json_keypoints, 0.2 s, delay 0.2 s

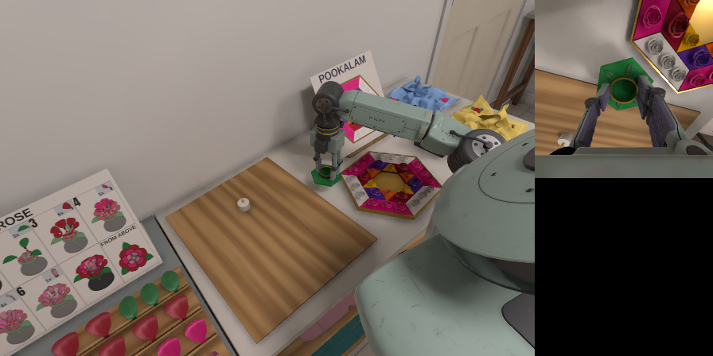R 686 -86 86, 1 0 -100, -87 -49 -1, 43. Base. Camera 66 314 761, 69 -23 -68, -41 -90 -12
{"arm": {"points": [685.6, -85.9, 206.4, 713.8, -70.3, 86.6, 659.1, -101.0, 86.1]}, "base": [0.0, 0.0, 0.000]}

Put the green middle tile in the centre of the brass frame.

{"arm": {"points": [642.3, -181.6, 206.3, 665.0, -168.0, 86.3, 618.9, -194.8, 86.3]}}
